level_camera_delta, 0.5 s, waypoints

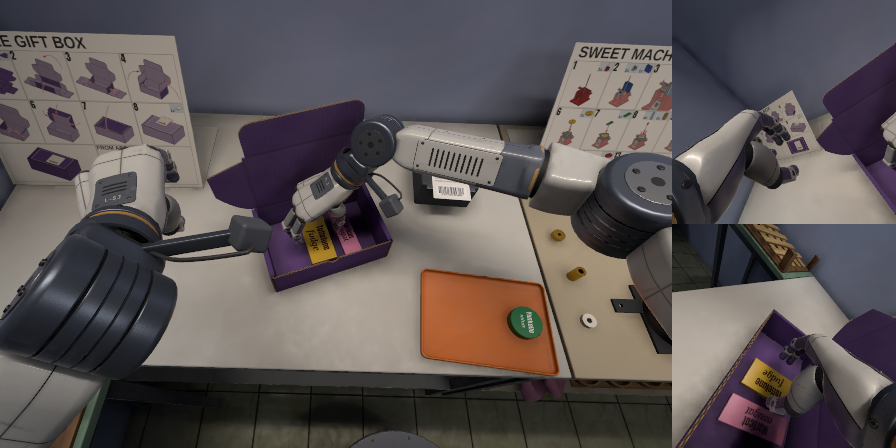R -19 567 313, 0 100 0, -94 0 -33, 60, tips 15 9 125, 24 85 126, 7 84 126, -9 41 57, -22 42 51. L -190 342 229, -15 91 39, 32 42 -85, 40, tips 15 -20 125, 23 -74 126, 7 -74 125, -10 -40 66, -21 -39 59. Camera 631, 2 87 50, 100 -3 0

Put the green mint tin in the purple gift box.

R593431470500500500515t500492500i500507500m500507500r499499508l500498507 L500500499500500500499t500500500i500500500m500502499r500500499l501500499
